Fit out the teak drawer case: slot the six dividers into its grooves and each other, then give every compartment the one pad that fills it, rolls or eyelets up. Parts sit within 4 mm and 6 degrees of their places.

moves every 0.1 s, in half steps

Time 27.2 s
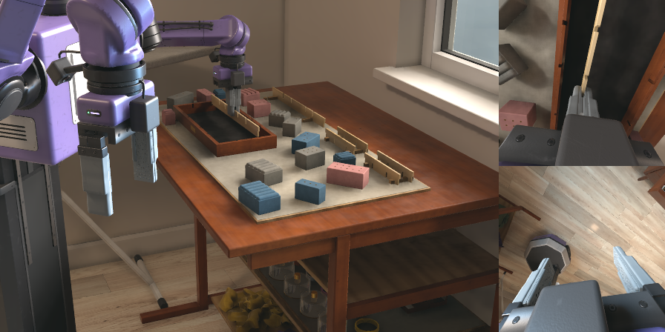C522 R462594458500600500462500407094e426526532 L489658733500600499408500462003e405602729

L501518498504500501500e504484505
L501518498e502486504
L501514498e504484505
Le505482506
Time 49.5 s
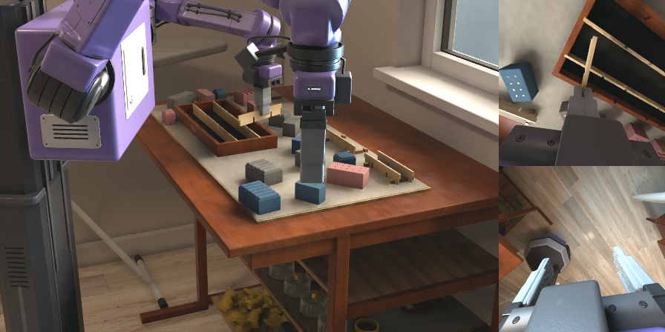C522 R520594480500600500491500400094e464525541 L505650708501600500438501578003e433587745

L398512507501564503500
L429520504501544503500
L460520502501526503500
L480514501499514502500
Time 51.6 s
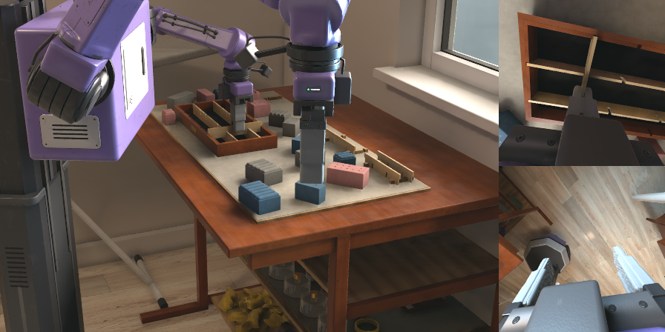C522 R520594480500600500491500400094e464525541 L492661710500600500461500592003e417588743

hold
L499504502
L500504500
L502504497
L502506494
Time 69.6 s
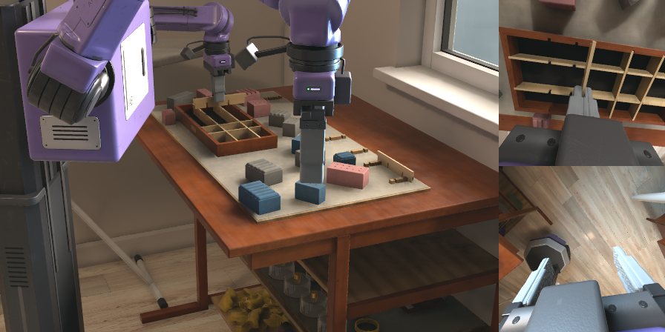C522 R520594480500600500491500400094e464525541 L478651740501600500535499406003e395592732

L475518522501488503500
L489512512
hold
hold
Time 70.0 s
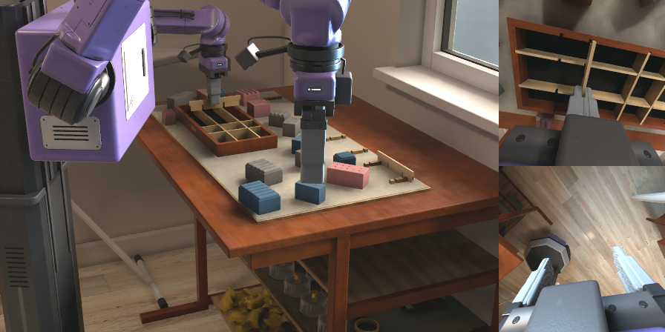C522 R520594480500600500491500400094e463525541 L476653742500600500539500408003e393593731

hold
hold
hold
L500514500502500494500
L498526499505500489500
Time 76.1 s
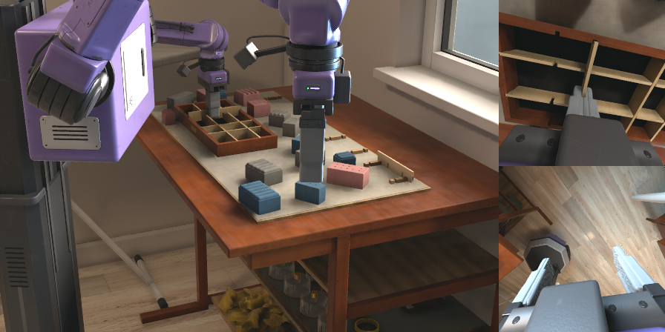C522 R520594480500600500491500400094e464525541 L475662742500600501541501409003e393595731

L503506492497494501500
L501506496497500501500e501510498
L498506499497506501500
L498506503497510501500
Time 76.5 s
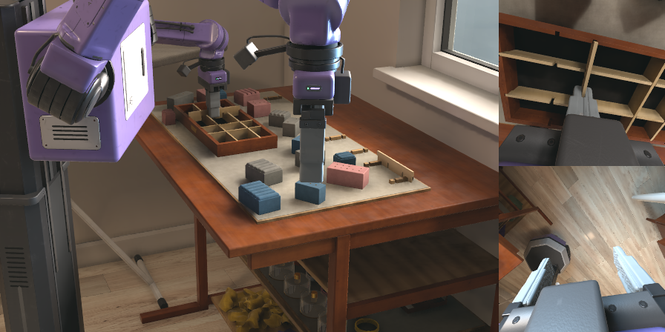C522 R520594480500600500491500400094e464525541 L475662742500600501540500408003e393596730

L497506505499514502500
L497506508500512500500
hold
hold
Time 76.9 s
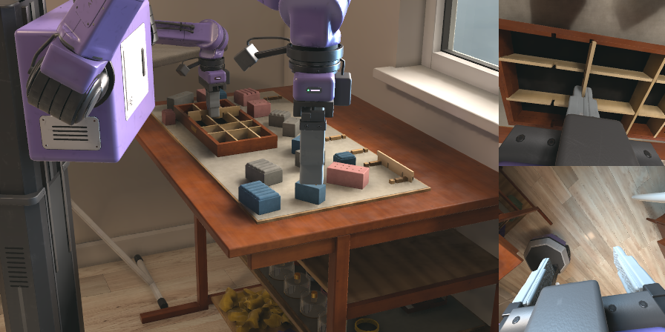C522 R520594480500600500491500400094e464525541 L475662742500600500535500406003e393596730

L498508503500500500500
L500508500500496500500
L501510498500492500500
L501514498
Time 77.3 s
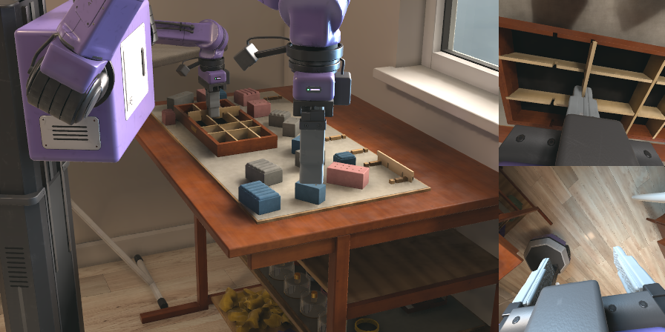C522 R520594480500600500491500400094e464525541 L475662742501600500537500407003e393596730

L499518497
L499520497
L499520497499498502500
hold
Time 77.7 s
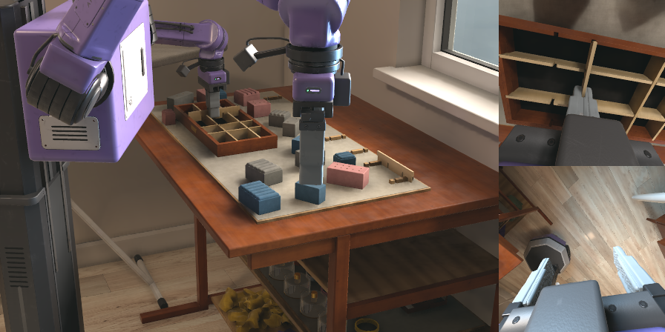C522 R520594480500600500491500400094e464525541 L475662742501600501538501408003e393596730

hold
hold
L501512496497494501500
L502508494497488501500
L503506492497486501500
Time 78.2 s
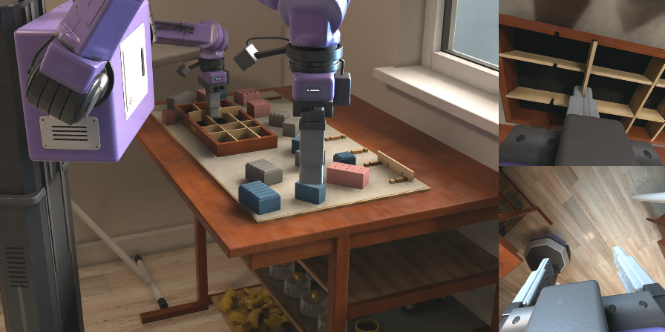C522 R520594480500600500491500400094e464525541 L475662742501600501540501408003e393596730

L504508491497486501500
hold
L503508492497494501500
L501508496497502501500
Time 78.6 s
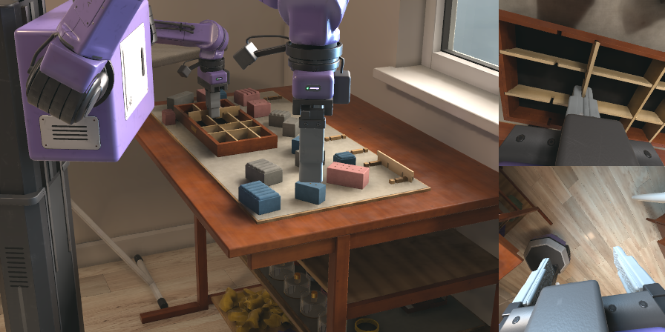C522 R520594480500600500491500400094e464525541 L475662742500600502542501409004e393595731

L498508499497508501500
L498508503497514501500
L497508508497516501500e499512497
L496508509499514502500
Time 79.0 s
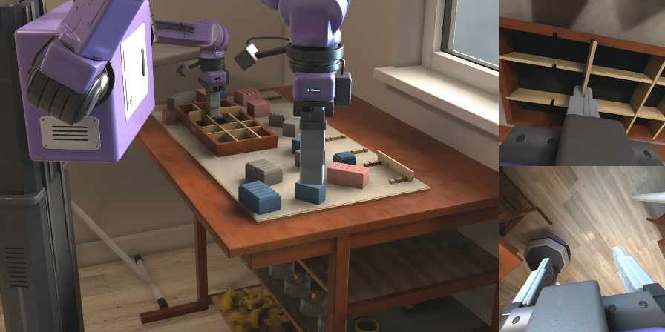C522 R520594480500600500491500400094e463525541 L475662742500600500536500407003e393596730

hold
hold
L498508506500502500500
R501498506 L498508503500496500500
L498510499500492500500
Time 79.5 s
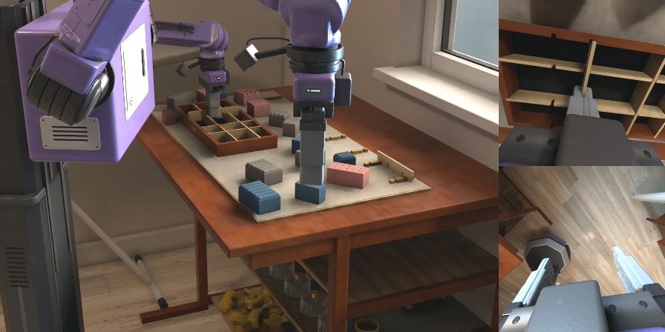C522 R520594480500600500491500400094e463525541 L475662742501600500535500406003e393597730

L498514499502492501500
R499498502 L501518498
hold
hold
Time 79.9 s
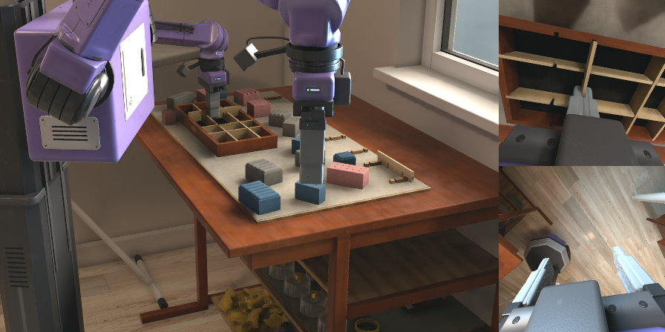C522 R520594480500600500491500400094e464525541 L475662742500600501538501408003e393596731

L498518499
hold
hold
L498504499
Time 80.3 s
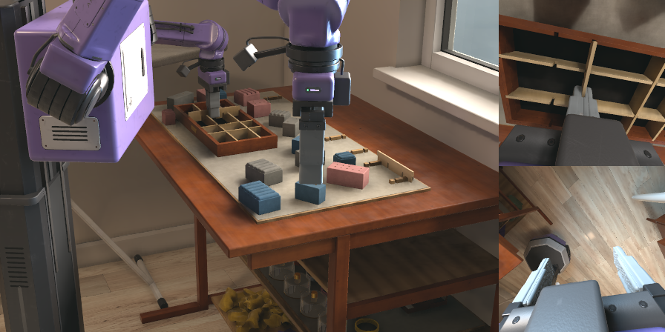C522 R520594480500600500491500400094e463525541 L475662742501600501538501408003e393596730

L498486499
L498454499
R500500500 L500428500e497480501
L501440498
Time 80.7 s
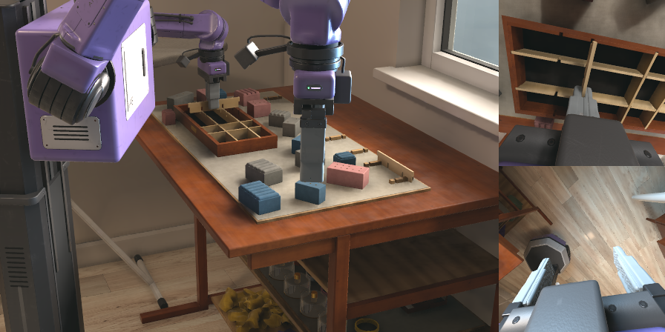C522 R520594480500600500491500400094e463525541 L475654742500600501539500408003e392594730

L504472498
L504498501
hold
hold
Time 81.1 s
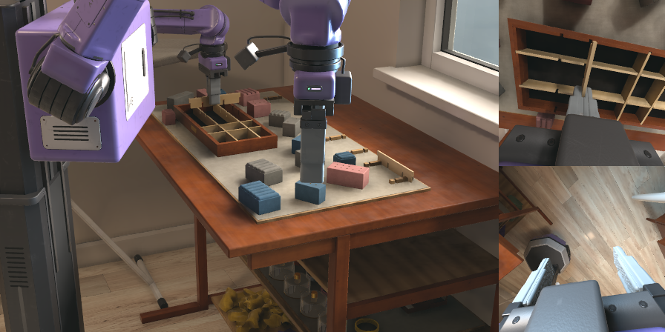C522 R520594480500600500491500400094e463525541 L476653742500600500539500408003e393593731

hold
hold
hold
hold
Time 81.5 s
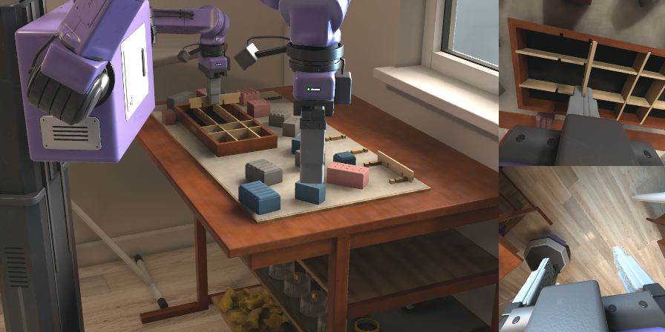C522 R520594480500600500491500400094e463525541 L476653742500600500539500408003e393593731

L500524500502500494500
L500542500504500488500
L498542499
L497524498
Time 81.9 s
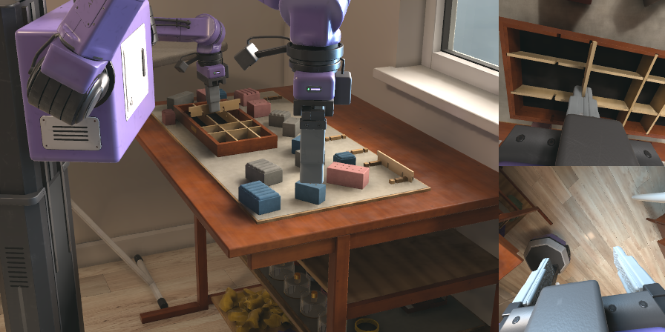C522 R520594480500600500491500400094e463525541 L476659742505600502539500408003e390596728

L497514498499500502500
L497516498498500506500
L499522497496500509500
L500524500496500509500
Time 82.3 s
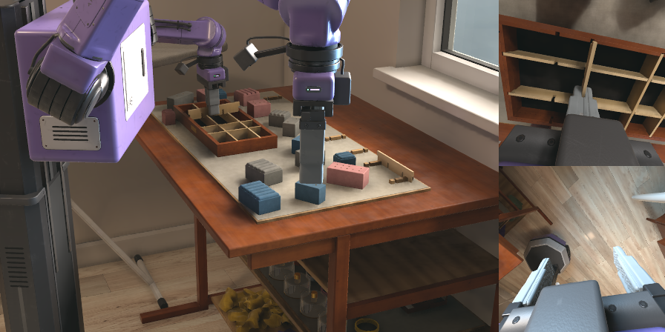C522 R520594480500600500491500400094e463525541 L475661742502600501539500408003e391596729

L502520501
L501510503
L497506505
L497506508
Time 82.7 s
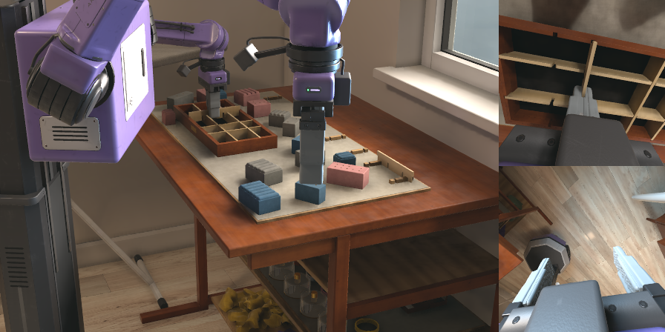C522 R520594480500600500491500400094e463525541 L475662742500600500538500408003e393596731

L497508508
L498508506e501508498
L501508503e501508498
L501510498e503508499
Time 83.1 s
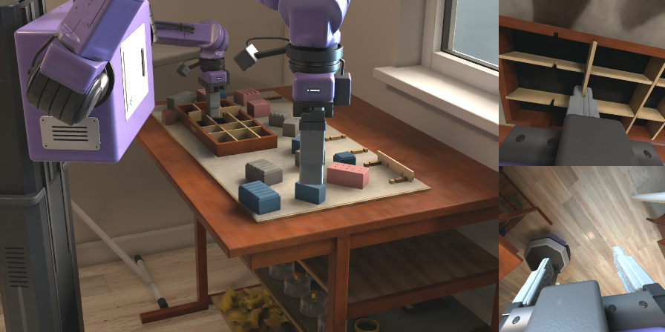C522 R520594480500600500491500400094e463525541 L475662742500600500538500408003e393596730

L502510497
L503510495
hold
L501512496
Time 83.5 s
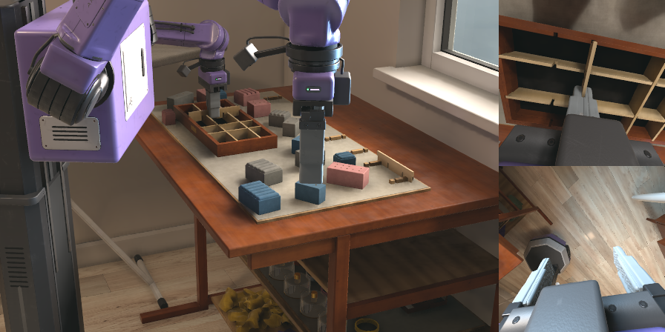C522 R520594480500600500491500400094e463525541 L475662742500600501538501408003e393596731

L501516498
L499520502
L499524502
L499528502
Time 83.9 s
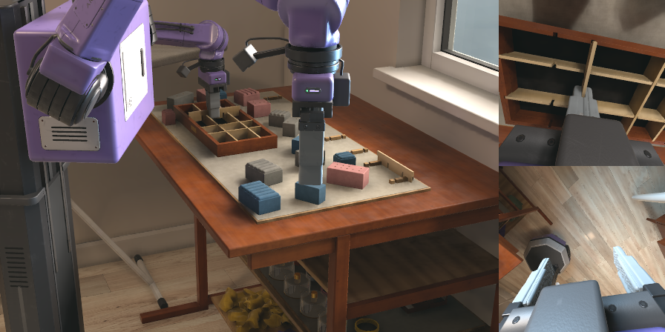C522 R520594479500600500491500400094e463525541 L475663742501600501538501408004e393597730

L499528502
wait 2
L499516502499494502500
L498508503499492502500
L497508505497490501500
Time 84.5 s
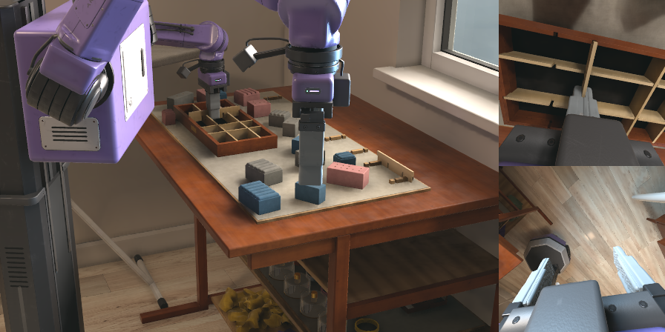C522 R520594480500600500491500400094e463525541 L475663742501600501540501408003e393596730

L498508506497492501500
L498508506499494502500
hold
L499508502501502503500
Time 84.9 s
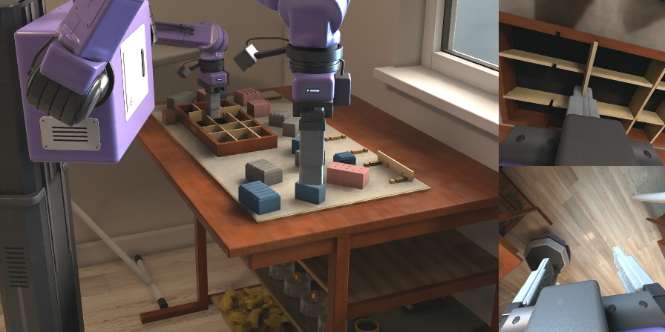C522 R520594479500600500491500400094e463525541 L475663742501600500542500409003e393596730

L500508500499508502500
L501508496499512502500
L503508492499514502500
L503508492499512502500
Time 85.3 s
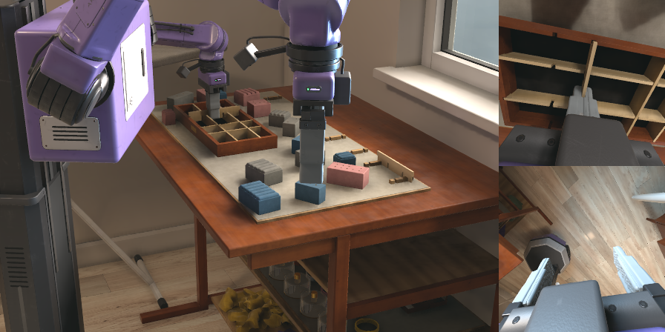C522 R520594480500600500491500400094e463525541 L475663742501600501537500407003e393596730

hold
L502508494499504502500
L501508496499502502500
L499508497499498502500
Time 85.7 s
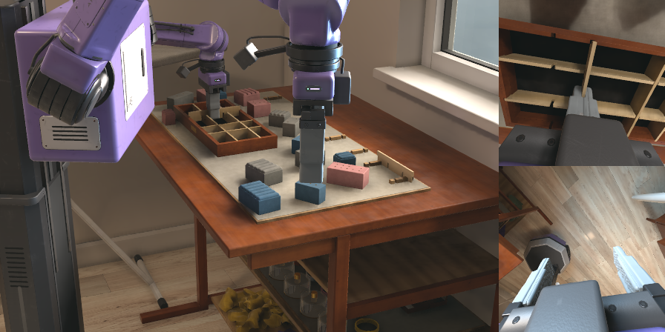C522 R520594480500600500491500400094e463525541 L475663742501600501536501407003e393596731

L498512499497494501500
L500518500e501512498
L500526500
L500528500
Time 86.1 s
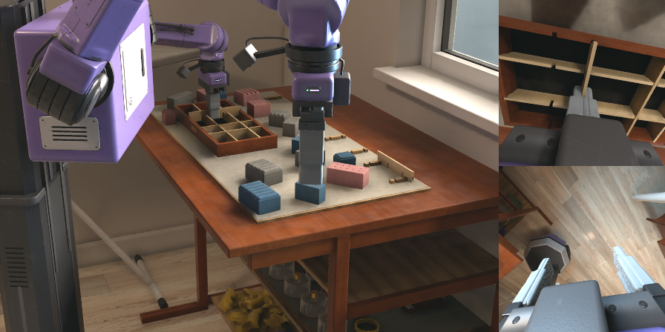C522 R520594479500600500491500400094e463525541 L475663742501600501538501408003e393597730

hold
hold
hold
L500514500
L500496500
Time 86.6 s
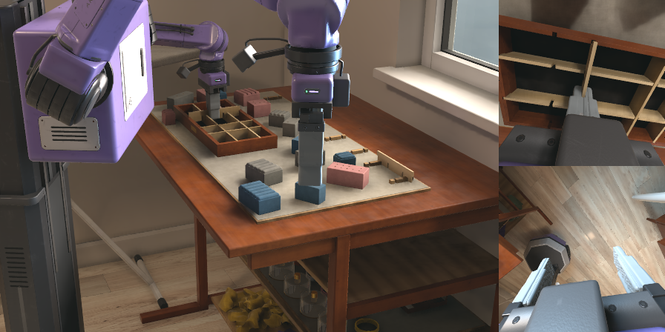C522 R520594479500600500491500400094e463525541 L475663742501600501538501408003e393597730

L500464500
L500436500
L501440498
L501472498
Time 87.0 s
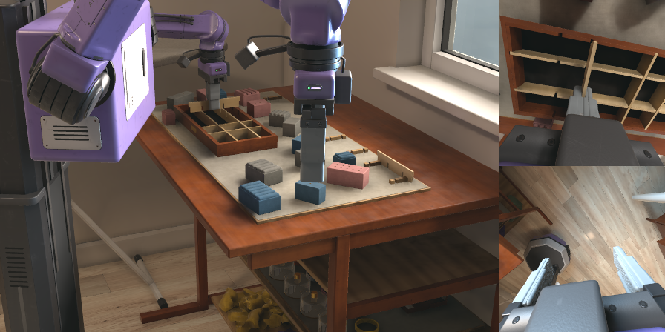C522 R520594480500600500491500400094e463525541 L475655742501600500539500408003e392593730

hold
hold
L502502501
hold
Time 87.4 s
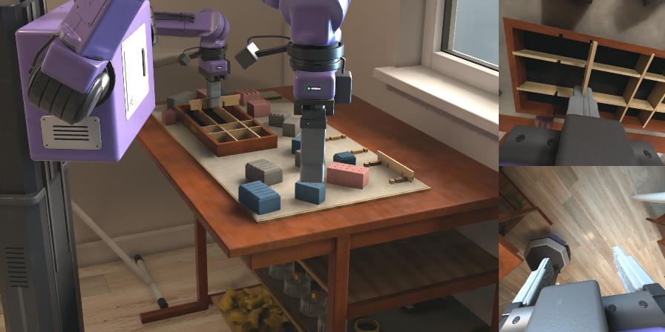C522 R520594480500600500491500400094e463525541 L476655742500600500539500408003e393593731

hold
hold
hold
L502516501504500491500e486522485
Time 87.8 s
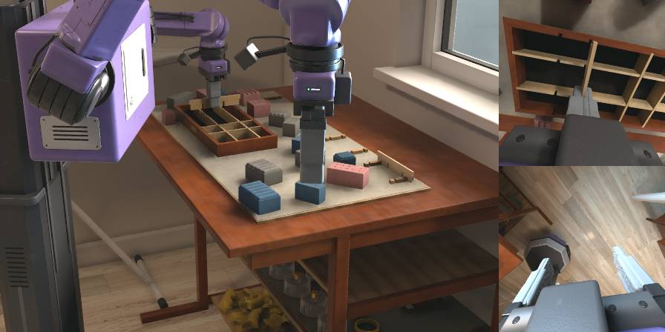C522 R520594480500600500491500400094e463525541 L476655742500600500539500408003e393593731

L503530499507500483500e475538473
L498528496507500483500e472530471
L492518494e481504482
L491512496499500502500e499480502
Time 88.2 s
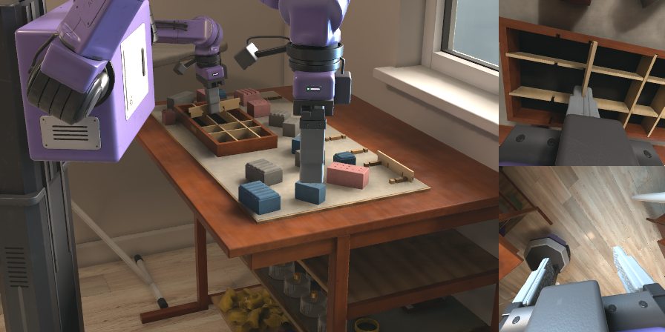C522 R520594480500600500491500400094e463525541 L476659742509600503539500408003e388597727

L496516499495500511500e518474520
L498524499494500515500e529476528
L500530500495500514500e533488526
L501532503497500508500
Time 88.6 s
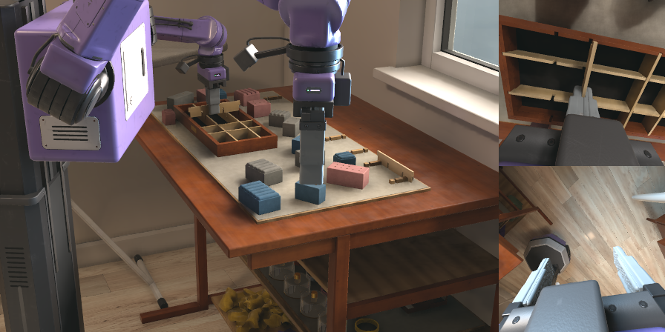C522 R520594480500600500491500400094e464525541 L475660742501600501538501408003e393592731

L499534504
L497534508
L495534511
L495536511
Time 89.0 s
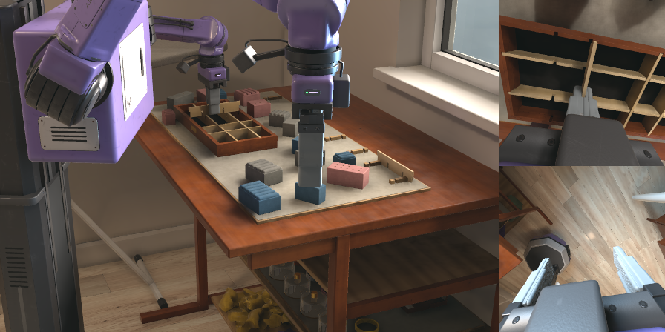C522 R520594479500600500491500400094e464525541 L475660742501600501538500408003e393593731

hold
L498536506
L501536503
L501538498
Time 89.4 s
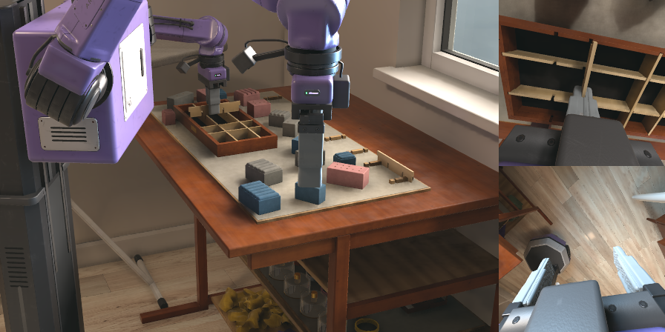C522 R519594479500600500491500400094e464525541 L475660742501600501538501408003e393593731

L502538497
hold
L501540498
L499542502
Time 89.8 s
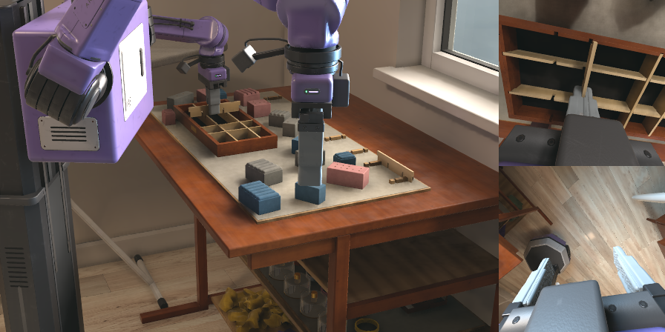C522 R519594479500600500491500400094e464525541 L475660742501600502538502408003e393592731

L497548505
L497552505
L504506508499500502500
L504508508
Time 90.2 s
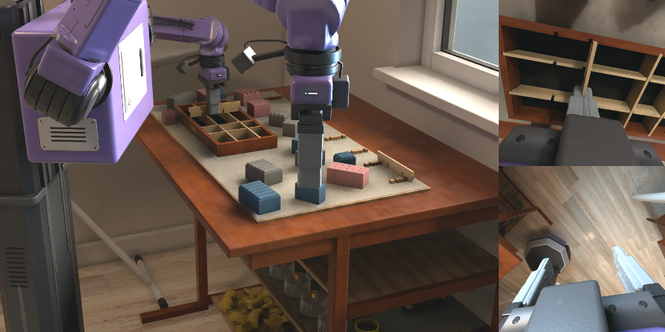C522 R519595478500600500491500400094e463525541 L475660742501600502538501408003e393592731

hold
hold
R498502496
L501498498500500500500
